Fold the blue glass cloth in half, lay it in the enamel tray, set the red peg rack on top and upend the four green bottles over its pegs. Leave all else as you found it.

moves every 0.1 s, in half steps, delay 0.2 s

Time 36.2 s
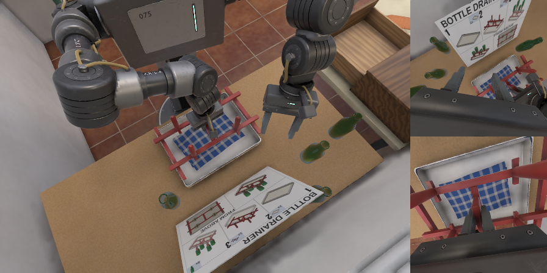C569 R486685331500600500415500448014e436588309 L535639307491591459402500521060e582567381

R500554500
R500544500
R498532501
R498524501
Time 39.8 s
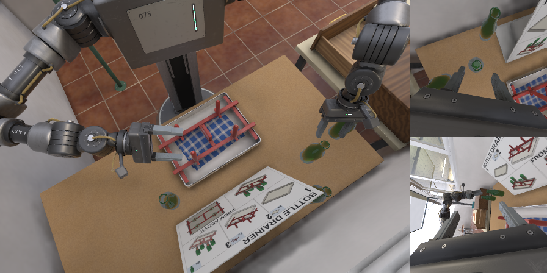C569 R472641300599514499487589457089e341627311 L584669316499594465400500502060e603590397

hold
L501522494
L500546487
L501568482500498500500e497528470
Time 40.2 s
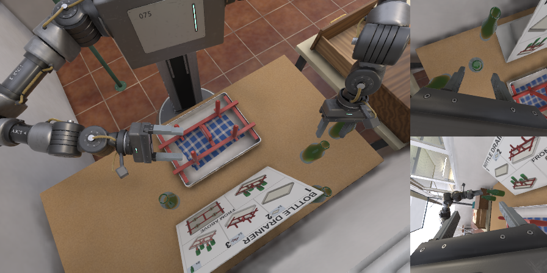C569 R472641301599515499486589457089e341627311 L584669316499594465400500502060e603590397

L501576479
L501566482
L499548486499500498460e502538483
L500526490499500498460e503530490
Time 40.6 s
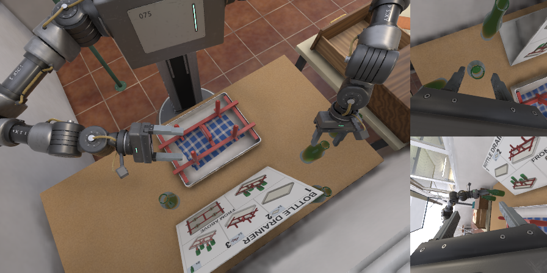C569 R472641300599515499486589457089e341627311 L584683312499594465400500501060e603595392

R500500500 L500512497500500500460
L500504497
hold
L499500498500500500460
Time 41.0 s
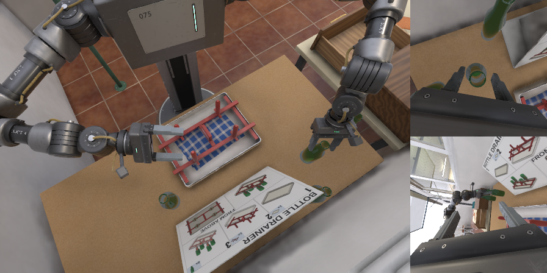C569 R472641300599515499486589457089e341627311 L584688310500594465400500501060e603601389

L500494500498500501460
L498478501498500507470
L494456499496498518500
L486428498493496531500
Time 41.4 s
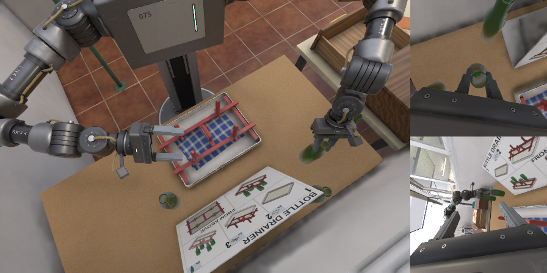C569 R472641300599515499486589457089e341627310 L584687310499594465400500501030e603601389

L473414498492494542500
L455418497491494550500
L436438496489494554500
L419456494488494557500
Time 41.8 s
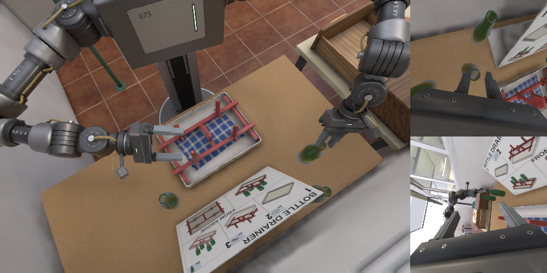C569 R472641300599515499486589457089e341627310 L580673310480589460403477499027e605599396

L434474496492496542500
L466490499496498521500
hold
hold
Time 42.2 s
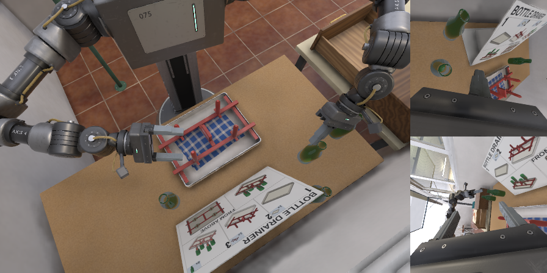C569 R472641300599515499486589457089e341627310 L568666309456577454414449498000e609604403

L509502505503502488540
L521506511505504474540
L531510517508504461540
L536512520509506453540
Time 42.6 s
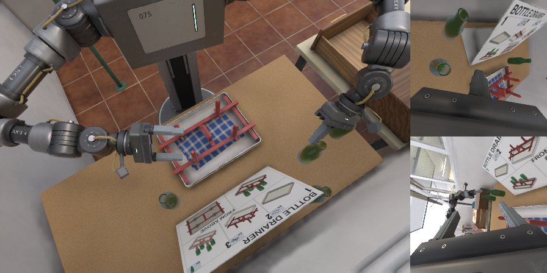C569 R472641300599515499486589457089e341627310 L568666310457578454413451498000e609605403

L540510519511506449540
L540510519512506450531
L535508516510506457500
L525506513507504467500
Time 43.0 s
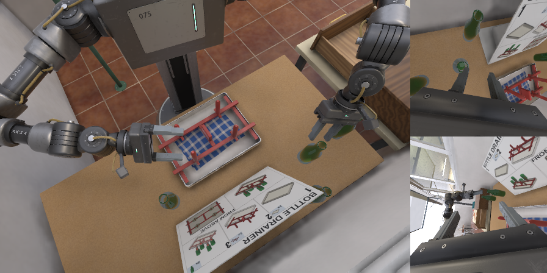C569 R472641300599515499486589457089e341627310 L576668313483590461402481499051e606598400

L513504507504502482500
L505502504
hold
hold
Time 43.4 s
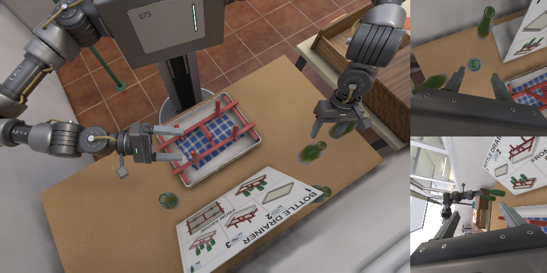C569 R472641300599515499486589457089e341627310 L580669315499594465400500502060e604594395

hold
L502522493e499502496
L506544488
L509566483
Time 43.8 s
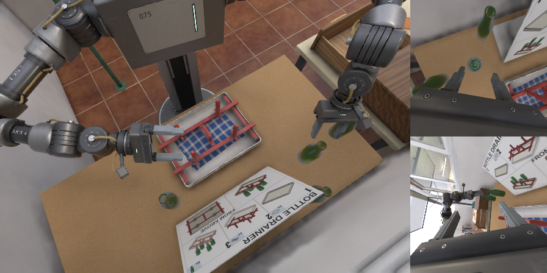C569 R472641300599515499486589457089e341627310 L580669315499594465400500502060e603594395

L510574480
L507568482
L505548486500500500460
L501526492499500498460
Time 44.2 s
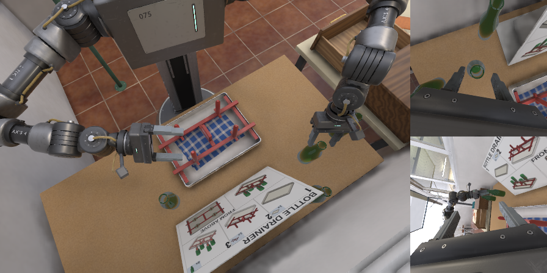C569 R472641300599515499486589457089e341627310 L582682312499594465400500502060e603599391

L499512496499500498460
L499506498500500500460
L500504500500500500465
hold
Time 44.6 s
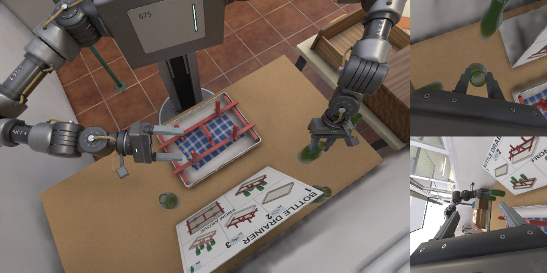C569 R472641300599515499486589457089e341627310 L582688310500594465400500502030e603602389

hold
L499502498
L499498498500500503500
L497480500499498508500
L494458499496498518500
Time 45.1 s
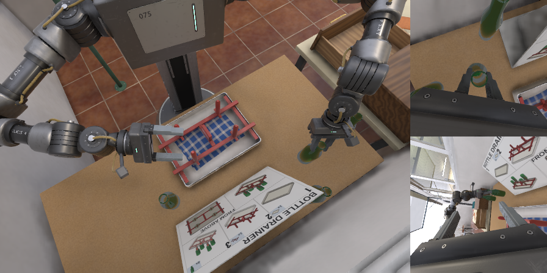C569 R472641300599515499486589457089e341627310 L582688310500594465400501502030e603603389

L486428498493496531500
L476412498492494542500
L456414496490494549500
L438432495488494553500e518510547
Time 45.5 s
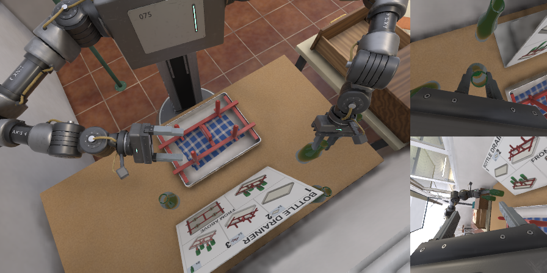C569 R472641300599515499486589457089e341627310 L581681310490592463401489500030e605602393

L422454494487494555500
L412466495488492557500
L406474497488492557500
L405476495488494557500
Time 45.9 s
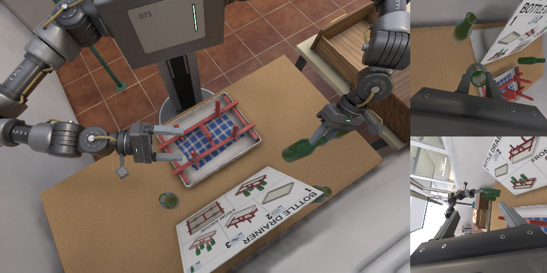C569 R472641300599515499486589457089e341627310 L570667309461580455411455498030e608603402

L406478497487494555500
L405478495488494557500
L405476495488492557500
L408476495488494557500e499558498
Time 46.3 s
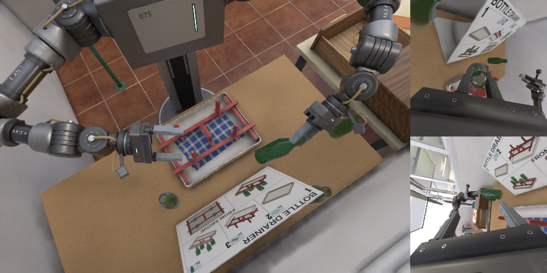C569 R472641300599515499486589457089e341627310 L552662308437557447434425499030e610614406

L409474497488492557500e495558491
L411474496488494557500e491566482
L411474496488494557500e484574469
R503500500 L412474497488494557500e475584461
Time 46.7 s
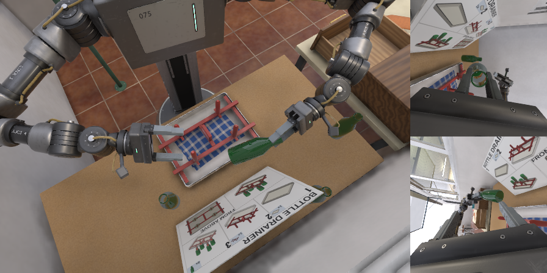C569 R472641300599515499486589457089e341627310 L536658307424529442462407503030e610625406

R523504500 L416476499488492557500e469588456
R548506500 L423476499489492551500
R574510501 L440482498492494542500
R586512499 L460486498493496531500
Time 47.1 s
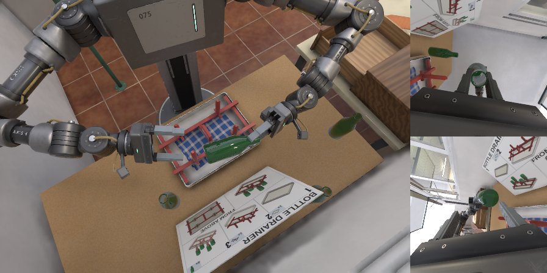C569 R474641300599515499486589457089e342627310 L516652306423490436504401510030e606641399

R577512501500502500500 L482492499495498516500
R560510502500502500460 L491496502498500507500
R532504503500502500460
R510500500500500500460
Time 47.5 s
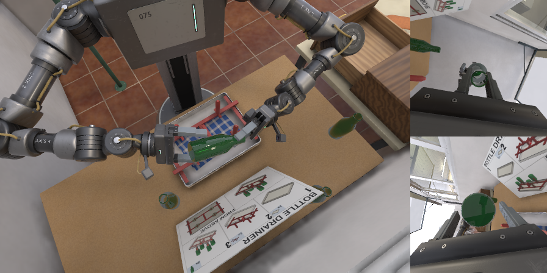C569 R489644300599515499486589457089e357631302 L507649305430471435525404515030e600653393

R500500500500500500460
R497500500500500500460
R498500501500500500490
R500498500500500500490
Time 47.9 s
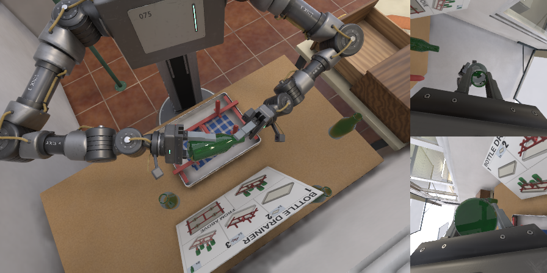C569 R493644300599515499486589457058e361632301 L507649306430471435526405515030e600653393

R501498502500500500490
hold
L500500500
hold
hold
R498498501
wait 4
